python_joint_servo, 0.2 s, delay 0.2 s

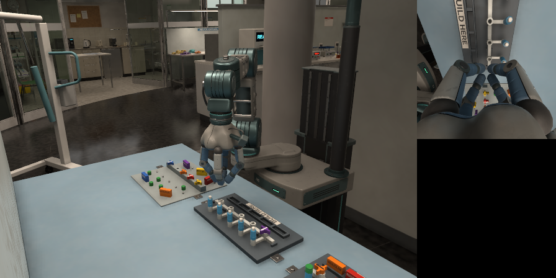R joints 13 -55 5 97 0 78 86, 476 200 101, 0 0 -100, 73 -68 0, 13, tips 0 -17 158, 16 0 157, 0 16 157, -16 0 157. Torso joints 496. Base. Camera 928 916 502, -47 -82 -32, -86 51 -3
arm.servo_j([0.222, -0.968, 0.088, 1.687, -0.006, 1.364, 1.500])
arm.gripper.move(0.013)
arm.move_thumb(0.000, -0.017, 0.158)
arm.move_index(0.016, 0.000, 0.157)
arm.move_middle(0.000, 0.016, 0.157)
arm.move_ring(-0.016, 0.000, 0.157)
torso.move(0.496)
base.move(0.000, 0.000, 0.000)

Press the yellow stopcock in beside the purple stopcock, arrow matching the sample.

arm.servo_j([0.462, -1.017, -0.033, 1.826, -0.007, 1.347, 1.319])
arm.gripper.move(0.014)
arm.move_index(0.017, 0.000, 0.157)
arm.move_ring(-0.017, 0.000, 0.158)
